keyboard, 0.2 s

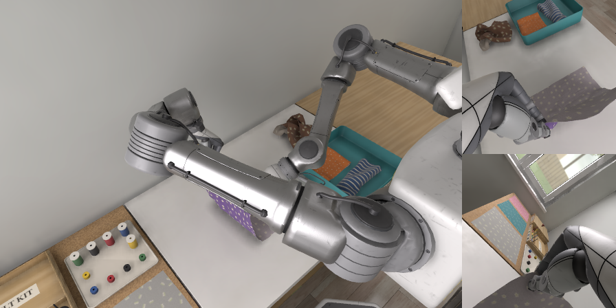R 11 782 579, -46 88 7, -74 -34 -58, 0, tips 17 43 136, 18 55 136, 7 48 67, -11 46 60. L -111 781 735, -16 88 -46, -72 -42 -56, 0, tips 17 -42 136, 18 -56 136, 7 -48 68, -12 -47 60. Base. Camera 1783, -4 70 71, 100 5 0

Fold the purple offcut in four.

R> a8 f11 s7 L> a8 f11 s6
